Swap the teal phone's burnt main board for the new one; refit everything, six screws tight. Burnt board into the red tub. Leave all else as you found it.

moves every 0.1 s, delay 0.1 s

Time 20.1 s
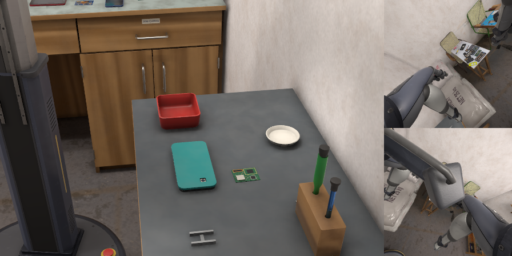C534 R399535399500600500497500400096t515488623i521606624m504606625r487607622l472604602e319489415 L439546387500600500503500600096t515512623i521394624m504394625r487393622l472396602e504537441

B539503575
B537503573
B535503569
B532503562
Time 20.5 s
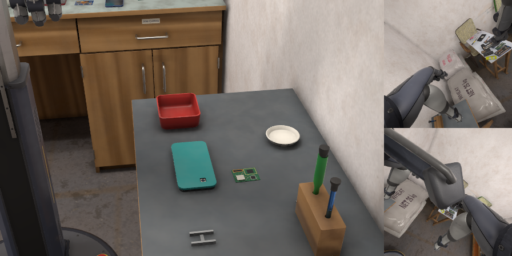C534 R421535390500600500517500401096t515488623i521606624m504606625r487607622l472604602e337489393 L462546386500600500483500599096t515512623i521394624m504394625r487393622l472396602e514537449

L500499501 B529502556
R499499501 B526502550
L498499501 B522502543
B519502536
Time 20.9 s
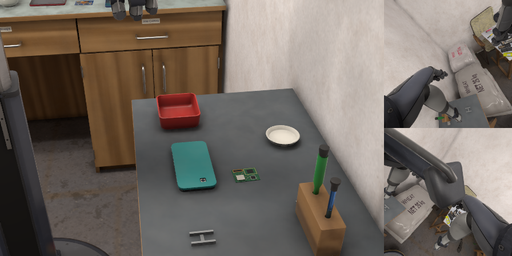C534 R441535385500600500533500406096t515488623i521606624m504606625r487607622l472604602e358489373 L483546388500600500467500594096t515512623i521394624m504394625r487393622l472396602e523537460

B515501528
R498500501 B510501521
L498499500 B506501514
R497499501 L497499500 B502501508
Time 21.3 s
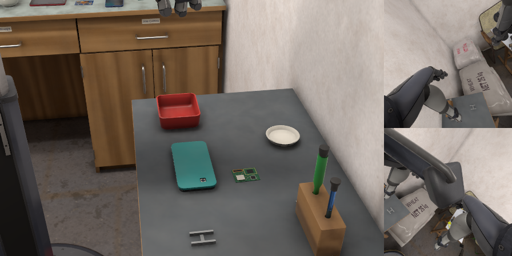C534 R451535383500600500540500409096t515488623i521606624m504606625r487607622l472604602e372489364 L492546390500600500460500591096t515512623i521394624m504394625r487393622l472396602e528537466

B500501508
B500501516
B500501527
R503500501 L503501501 B500501535
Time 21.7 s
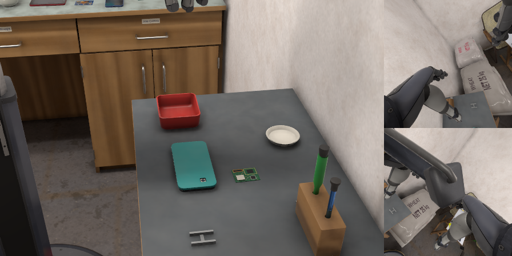C534 R453535386500600500544500410096t515488623i521606624m504606625r487607622l472604602e376489363 L494545394500600500456500590096t515512623i521394624m504394625r487393622l472396602e528537471

L503501502 B500501542
B500501550
R500500501 B500501557
L499499501 B500501564
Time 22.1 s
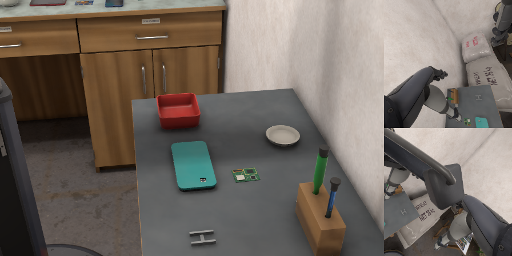C534 R465535394500600500555500416096t515488623i521606624m504606625r487607622l472604602e388489362 L505546407500600500445500584096t515512623i521394624m504394625r487393622l472396602e528537485

B499501569
L501500501 B499501573
B499501578
R500500502 B500501581
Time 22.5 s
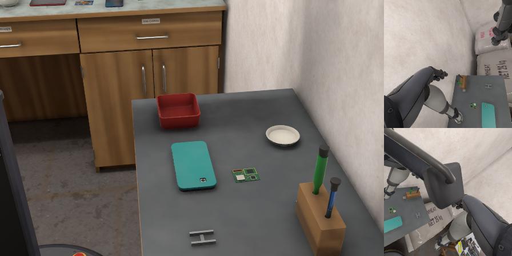C534 R481535411500600500571500430096t515488623i521606624m504606625r487607622l472604602e411489363 L517546432500600500429500570096t515512623i521394624m504394625r487393622l472396602e524537512

B499501582
B499501582
B499501582
L498499500 B499501581
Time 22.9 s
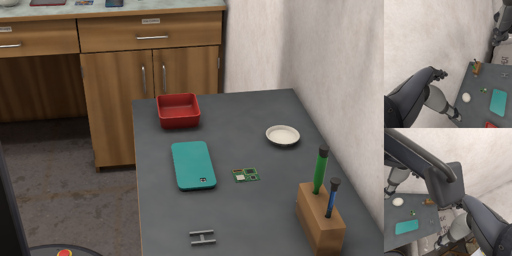C534 R494535435500600500586500449096t515488623i521606624m504606625r487607622l472604602e438489372 L524546464500600500414500551096t515512623i521394624m504394625r487393622l472396602e511537543

B499502578
B499502574
B499502569
B499502563
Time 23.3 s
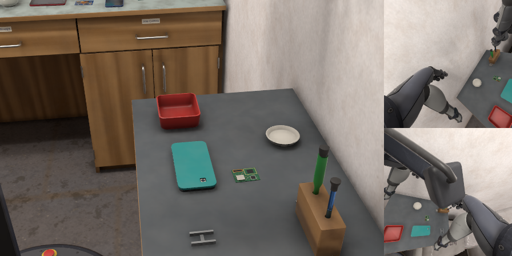C534 R501535460500600500595500470096t515488623i521606624m504606625r487607622l472604602e462489385 L524546495500600500405500530096t515512623i521394624m504394625r487393622l472396602e492537569

B499502557
B499502549
B498502541
R500500498 L500500498 B498502532
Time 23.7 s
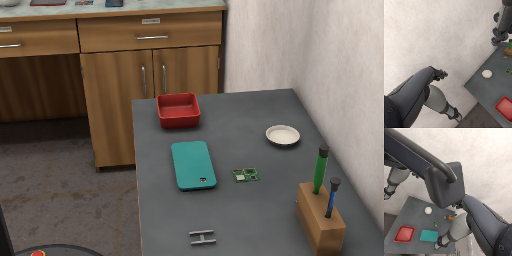C534 R502535478500600500599500486096t515488623i521606624m504606625r487607622l472604602e477489399 L519545516500600500401500514096t515512623i521394624m504394625r487393622l472396602e475537585

B499502524
B499502515
R501500498 L501500498
hold
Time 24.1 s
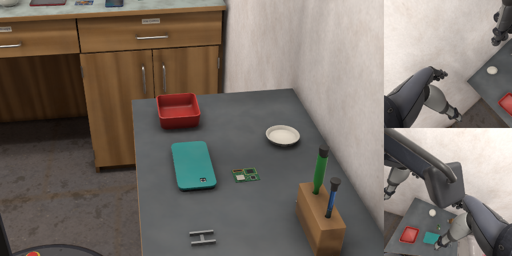C534 R502535485500600500600500492096t515488623i521606624m504606625r487607622l472604602e482489405 L516546524500600500400500508096t515512623i521394624m504394625r487393622l472396602e467537591

hold
hold
hold
hold
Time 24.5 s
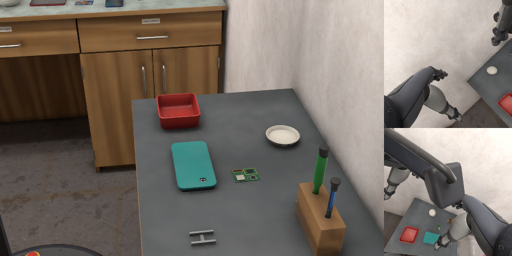C534 R502535484500600500600500492096t515488623i521606624m504606625r487607622l472604602e482489405 L516545523500600500400500508096t515512623i521394624m504394625r487393622l472396602e467537591

hold
hold
hold
B500500500
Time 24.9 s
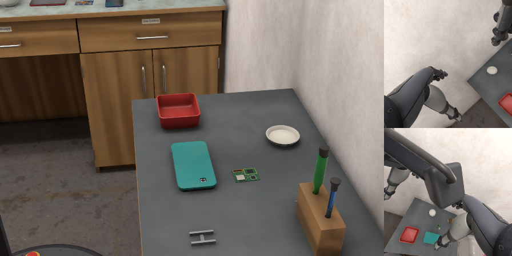C534 R502535484500600500600500492096t515488623i521606624m504606625r487607622l472604602e482489405 L516546523500600500400500508096t515512623i521394624m504394625r487393622l472396602e467537591

R499501500501500501500
R497504502503501504500
R494509504505501507500
R490512506508502511500e502510495
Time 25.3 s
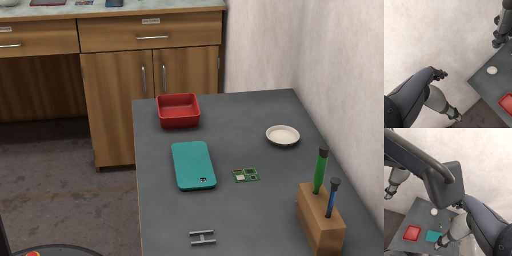C534 R501536485496600503600504491096t515488623i521606624m504606625r487607622l472604602e482490405 L516546523500600500400500508096t515512623i521394624m504394625r487393622l472396602e467537591

R486515507511503515500e502512492
R483516509513504519500e503518490
R479516512516506523500e503523489
R476515514518508527500e502526486
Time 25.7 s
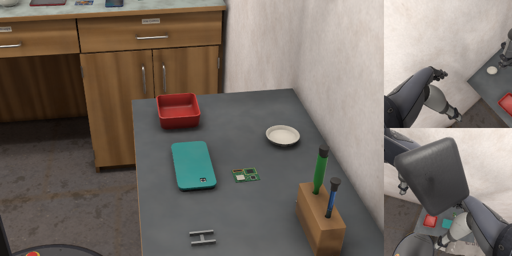C534 R492544490469592524593534489096t515488623i521606624m504606625r487607622l472604602e484498400 L516546523500600500400500508096t515512623i521394624m504394625r487393622l472396602e467537591

R475511516520510530500e501529484
R474505517522513534500e500534484
R475498518523516538500e498538482
R480491517524518541500e495540481
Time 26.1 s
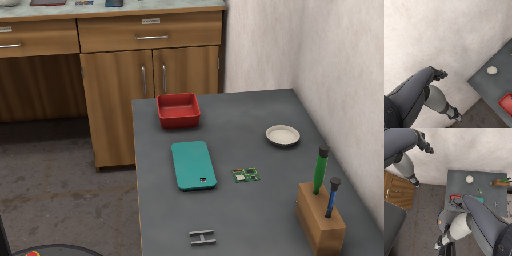C534 R482545498443562554569572491096t515488623i521606624m504606625r487607622l472604602e484508396 L516545523500600500400500508096t515512623i521394624m504394625r487393622l472396602e467537591

R488483515524521545500e492541480
R499478512523524549500e489542480
R512475507522526552500e485544479
R527476500521529556500e481544479
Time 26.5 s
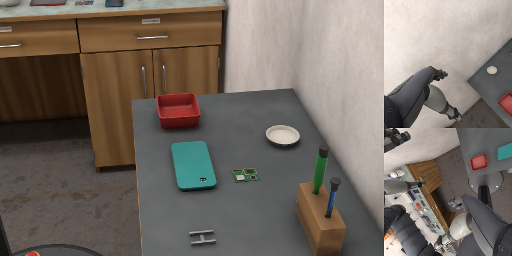C534 R478535506446496584508599510096t515488623i521606624m504606625r487607622l472604602e481525388 L516546523500600500400500508096t515512623i521394624m504394625r487393622l472396602e467538591

R541482491520530559500e477544478
R554493481519531561500e473543478
R565507471518531563500e469541479
R570526460516531565500e466538479
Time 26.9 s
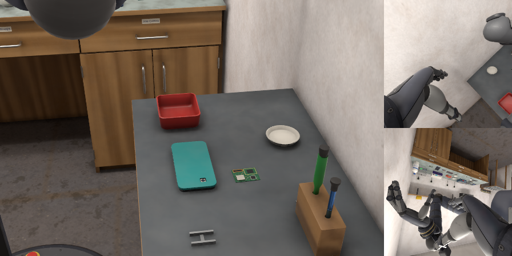C534 R500527500515450585443566549096t515488623i521606624m504606625r487607622l472604602e471543378 L516546523500600500400500508096t515512623i521394624m504394625r487393622l472396602e467538591

R569547450515531566500e463535479
R562567442515531567500e460532480
R550585436514531567500e458528481
R532599431513531566500e457523482
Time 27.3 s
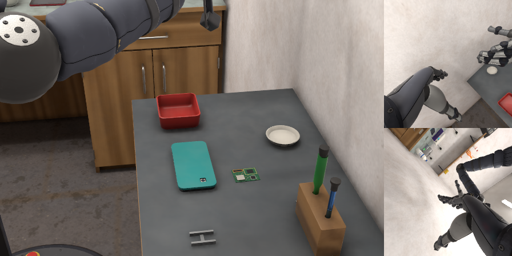C534 R531551477585486551447489584096t515488623i521606624m504606625r487607622l472604602e456558370 L516545523500600500400500508096t515512623i521394624m504394625r487393622l472396602e467537591

R512607430513530564500
R494605433513529561500
R483590440514527555500e464511488
R481566449516525547500e469509491
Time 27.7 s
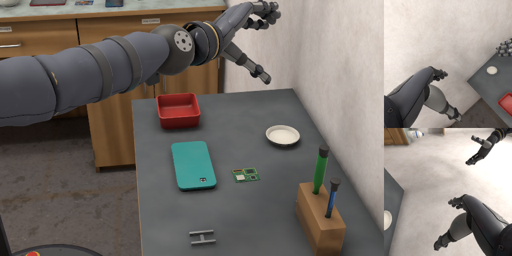C534 R532602443572567517527451583096t515488623i521606624m504606625r487607622l472604602e435566361 L516545523500600500400500508096t515512623i521394624m504394625r487393622l472396602e467537591

R481548459517522540500e475507493
R482536465518521535500e479504495
R480530470518520532500e480503496
R479525475517518529500e482502496
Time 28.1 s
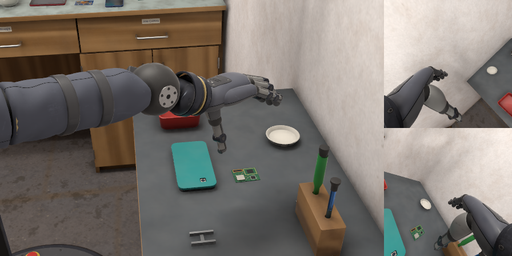C534 R522621428533591523574460553096t515488623i521606624m504606625r487607622l472604602e425568359 L516545523500600500400500508096t515512623i521394624m504394625r487393622l472396602e467537591

R479521478515516526500e484502496
R480516482514514523500e486501496
R481513486513512521500e487500497
R483510488512511518500e489500497
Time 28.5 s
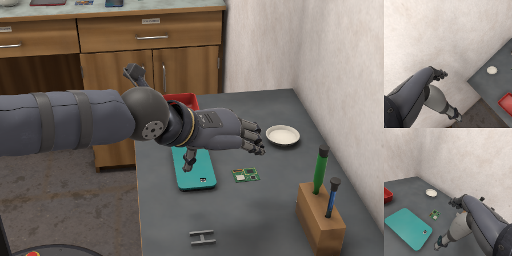C534 R513628421510592538593478530096t515488623i521606624m504606625r487607622l472604602e420568358 L516546523500600500400500508096t515512623i521394624m504394625r487393622l472396602e467537591

R486507490510510515500e491499497
R488505492508508513500e493499498
R491503494507505510500e494499499
R493503496505504507500
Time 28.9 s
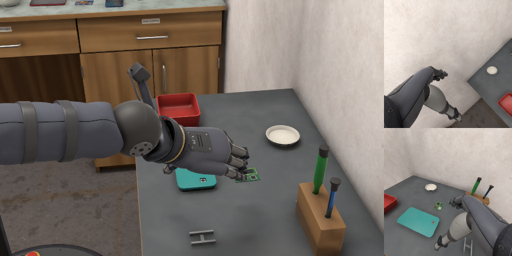C534 R506631417495585552599497515096t515488623i521606624m504606625r487607622l472604602e415568356 L516545523500600500400500508096t515512623i521394624m504394625r487393622l472396602e467537591

R496501498503502504500
hold
R499500500500500500500
hold
